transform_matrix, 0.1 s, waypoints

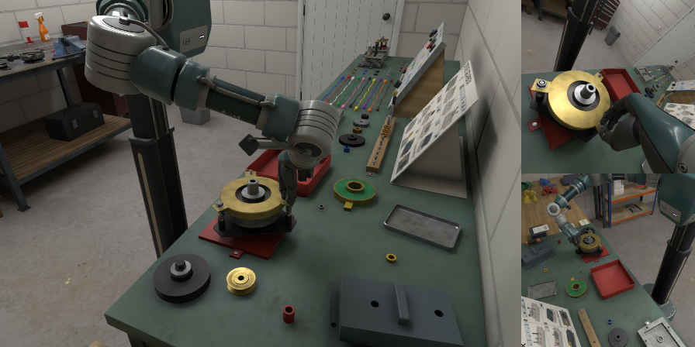R 506 -274 120, 0 1 -100, -52 85 1, 4, tips 15 36 124, 24 56 125, 6 54 124, -10 43 56, -22 42 51. Base. Camera 713 -849 534, -37 78 -51, 91 42 -2
matrix: -0.854 -0.521 0.002 0.506 -0.521 0.854 0.010 -0.274 -0.007 0.008 -1.000 0.120; gripper: 0.004; thumb: 0.015 0.036 0.124; index: 0.024 0.056 0.125; middle: 0.006 0.054 0.124; ring: -0.010 0.043 0.056; little: -0.022 0.042 0.051
base: 0.000 0.000 0.000

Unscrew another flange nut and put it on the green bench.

matrix: -0.240 -0.971 -0.005 0.506 -0.971 0.240 0.005 -0.274 -0.004 0.006 -1.000 0.118; gripper: 0.000; thumb: 0.014 0.050 0.119; index: 0.022 0.050 0.123; middle: 0.006 0.051 0.122; ring: -0.011 0.043 0.055; little: -0.021 0.042 0.051
